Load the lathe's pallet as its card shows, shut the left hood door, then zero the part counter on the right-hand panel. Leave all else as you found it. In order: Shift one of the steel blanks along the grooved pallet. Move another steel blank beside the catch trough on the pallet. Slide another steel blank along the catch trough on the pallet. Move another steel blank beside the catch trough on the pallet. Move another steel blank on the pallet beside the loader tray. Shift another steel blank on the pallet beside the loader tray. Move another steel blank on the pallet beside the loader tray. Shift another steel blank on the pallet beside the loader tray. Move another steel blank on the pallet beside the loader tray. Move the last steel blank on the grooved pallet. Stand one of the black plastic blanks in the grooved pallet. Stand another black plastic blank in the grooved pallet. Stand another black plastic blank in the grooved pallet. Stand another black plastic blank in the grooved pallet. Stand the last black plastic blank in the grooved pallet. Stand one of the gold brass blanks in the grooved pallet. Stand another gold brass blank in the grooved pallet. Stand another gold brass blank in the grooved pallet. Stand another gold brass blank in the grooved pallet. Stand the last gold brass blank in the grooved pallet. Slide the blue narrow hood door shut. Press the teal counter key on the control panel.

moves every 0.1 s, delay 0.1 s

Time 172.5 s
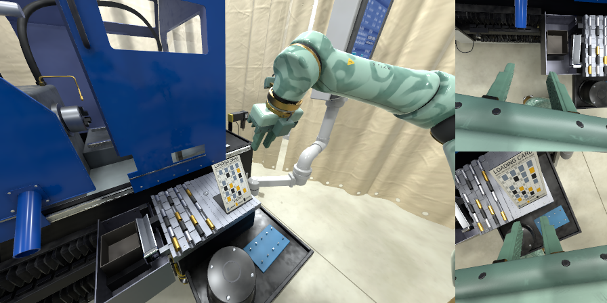C529 R522549347484591538592499539028e599518308 L390542269480586547592500540050e369535194 E477529

R500479500e500479496 L500479500e502479498
R499479500e499478496 L500479500e502478498
R500479499e499479496 L500479500e502479498
R500481499e500481497 L500481500e502480498
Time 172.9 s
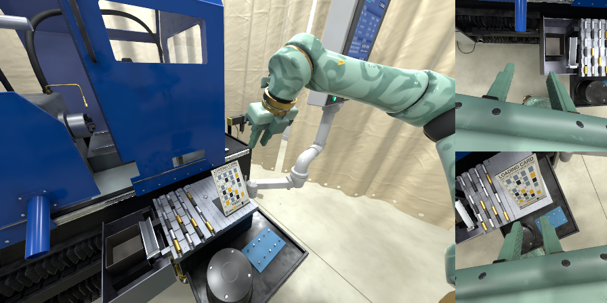C529 R521549350484591538592499539028e598517310 L388542273480586547592500540050e368535196 E477529

R500480500e500480497 L501479500e502479498
R500479500e500478497 L501478499e502478498
R501477500e500477496 L501478499e502477498
R500476500e499477496 L500477500e502476499
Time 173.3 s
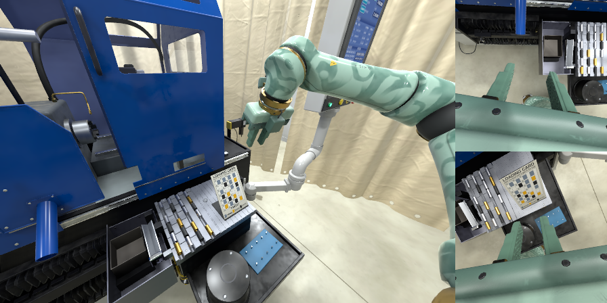C529 R520550353484591538592499539028e596518312 L387542275480586547592500540050e368535198 E477529

R500480500e499480497 L500480500e502480499
R500482500e500482498 L499482500e502481499
R500480500e500480498 L500480500e502479498
R500478500e500477497 L500478499e502477499
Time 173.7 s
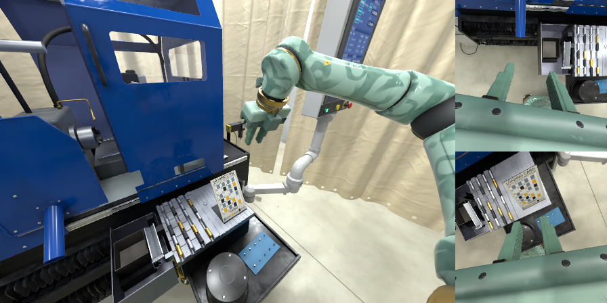C529 R519550355484591538592499539028e595518313 L386542278480586547592500540050e368535200 E477529

R500477499e499477497 L501477499e502476499
R500480499e500479497 L500480500e502478499
R500481500e500480498 L500481501500500500500e501480499
R500479501499500500500e499479498 L500479500e501478500
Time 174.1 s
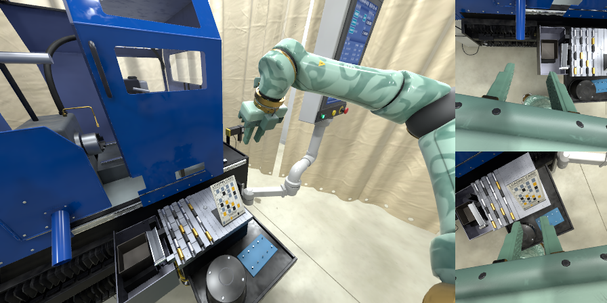C529 R518550357484591538592499539028e593518314 L385543280480586547592500540050e367535202 E477529

R500478500e499478498 L500477500e502477499
R501480499e500480498 L500479499e501479499
R500479500e500479498 L500480500e501479499
R500479500e500479498 L500479500e501478499
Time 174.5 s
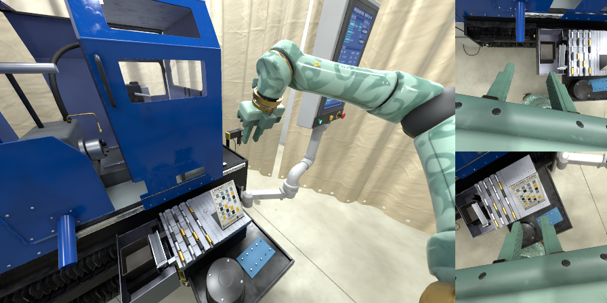C529 R517551359484592537592500539028e592517315 L384543282480586547592500540050e367535203 E477529

R500480500e500480499 L500480500e501478499
R500484500e501481499 L500483500e501479498
R500487500e501484499 L500487500e501483498
R500491500e500489499 L500491499e500489499
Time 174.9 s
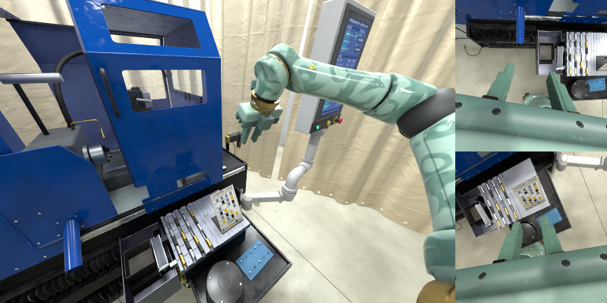C529 R516552361484592537592500540028e592518316 L384545284480586547592500540050e367535203 E477529

R500495500 L500495499e501494501
Le500498499
hold
L501499500499500500500
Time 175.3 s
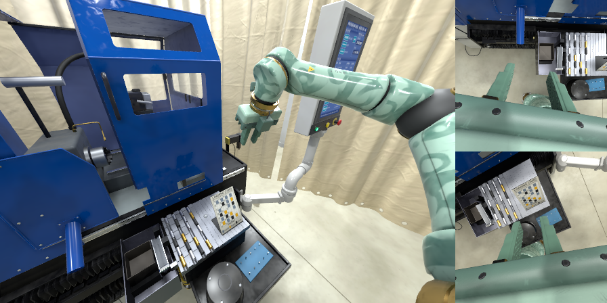C529 R516553361484592537592500539028e592518316 L384545284480586547592500540050e367535203 E477529

hold
L500499500500500500500
E505497
L500499499 E526486
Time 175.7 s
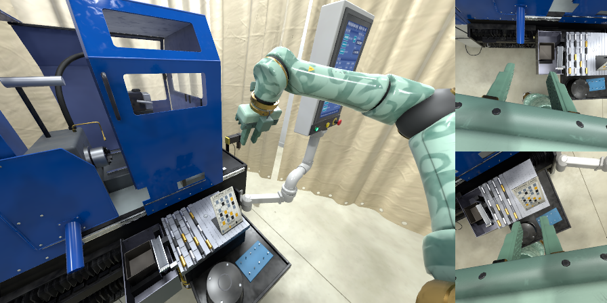C529 R517553361485592537592500539028e592518315 L384545284480586546592500539050e367535204 E477528

E558469
E591452
E615439
E623435
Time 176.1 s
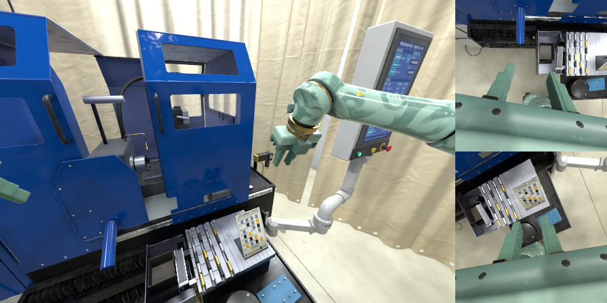C520 R557557349497592540600500509028e615522283 L407549317495586550600500509050e366539246 E495519

E613440
R500499499 E585455
hold
hold
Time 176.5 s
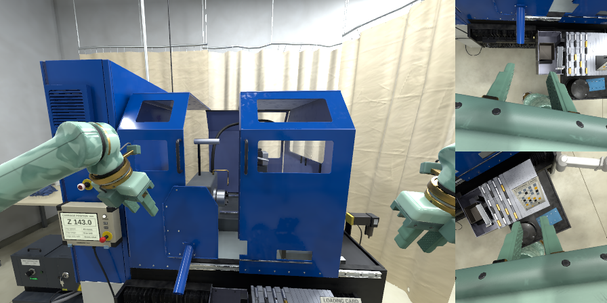C507 R601562317513592538595500469028e628527233 L451554347516586548595500469050e385544298 E519507

hold
hold
hold
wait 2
L499497507503500499500
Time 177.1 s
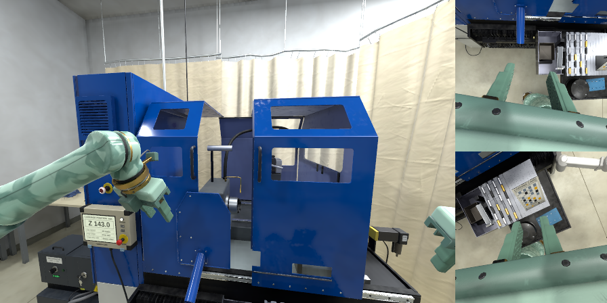C506 R604562314514592538594500466028e628528229 L454554348517586547594500466050e387545301 E520506

L499494518507500497500
L498490534513501495500
L496486548519501493500
L495482558523501491500
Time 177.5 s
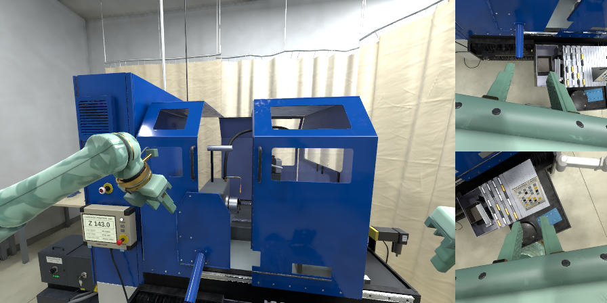C506 R604562314514592538594500466028e628528229 L453551361522576561594500466050e387548301 E520506

L495479563525501490500
L495478564526501490500
L495477563527501490500
L496478562526501490500
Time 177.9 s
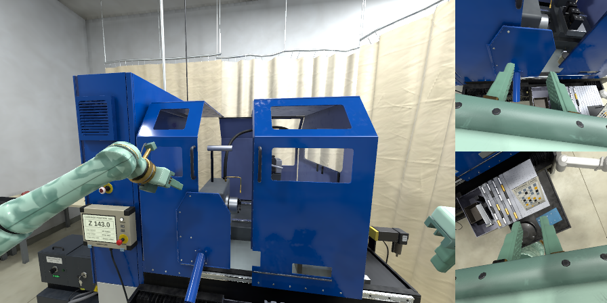C506 R604562314514592538594500466028e628528229 L451542388532547582594499465050e387554302 E520506

L497481561524501491500e510512510
L501486557519501493500e517509516
L506492550514500495500
L508498536508500497500
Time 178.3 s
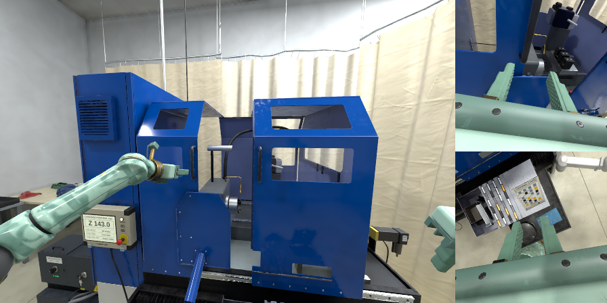C506 R604562314514592538594500466028e628528229 L451536412536521591593500463050e395557309 E520506

L507500522
L503500510
hold
hold
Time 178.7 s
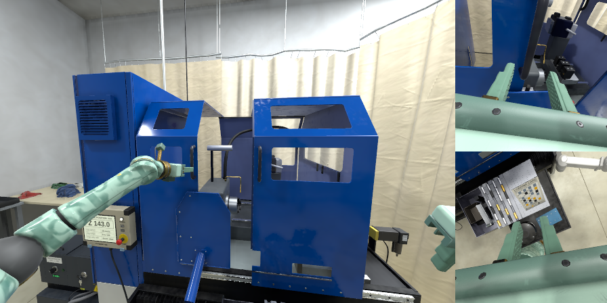C506 R604562314514592538594500466028e628528229 L452537418536518591593500463050e399558312 E520506

hold
L503501507
L505502515501500500492
L508504524
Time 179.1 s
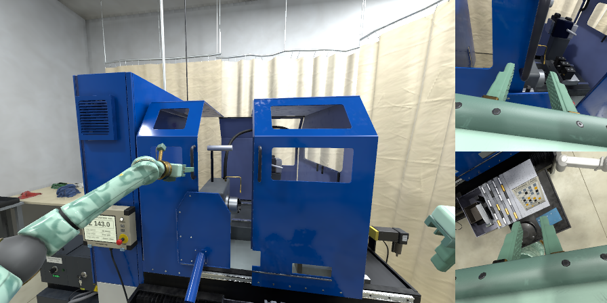C506 R604562314514592538594500466028e628528230 L453537421536517592593500463042e402558314 E520506

L509504529501499500492
L509504525
L506502516
L502500507
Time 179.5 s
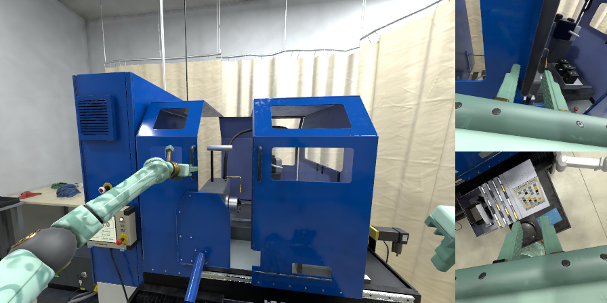C506 R604562314514592538594500466028e628528229 L457539431536517592593500464034e411558319 E520506

hold
hold
L500499500500500500466
hold
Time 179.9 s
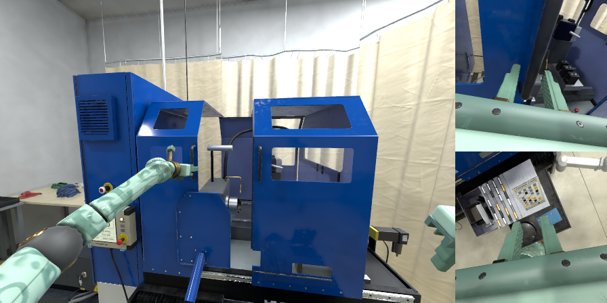C506 R604562314514592538594500466028e628528229 L457539432535517592593500464029e412558320 E520506

hold
hold
L501500499
L504500498
L510500498
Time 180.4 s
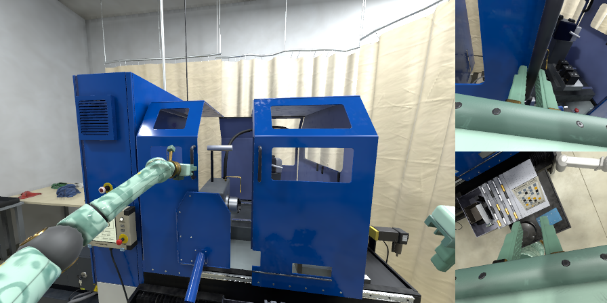C506 R604562314514592538594500466028e628528229 L457539432535517592593500464014e412558319 E520506

L521500496
L534499494
L550499492
L562499490
